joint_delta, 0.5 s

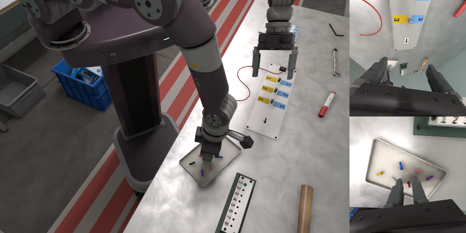R joints -35 66 7 84 0 24 165, 422 68 34, -1 -1 -100, 78 -63 0, 24. L joints 59 7 64 99 -97 -39 -20, 318 348 153, 56 -29 -78, 77 54 35, 94. Torso joints 791. Camera 674 -161 691, -52 25 -82, 44 90 -1

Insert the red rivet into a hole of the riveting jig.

R501515501488505493494494
